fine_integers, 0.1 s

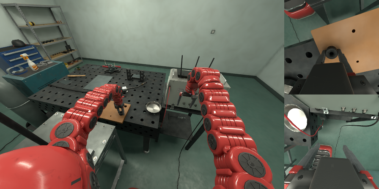R 718 -160 214, 0 0 -100, 0 -100 0, 80. L 651 350 35, 0 0 -100, 20 98 0, 39. Camera 168 21 739, 73 19 -65, 25 -97 0
71815,-15957,21355,-31379,1,19,8000,65131,34981,3525,3143,31223,-31,3921

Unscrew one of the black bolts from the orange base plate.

71786,-15862,21410,-31391,4,0,8000,64927,35070,3557,2695,31279,-29,3000
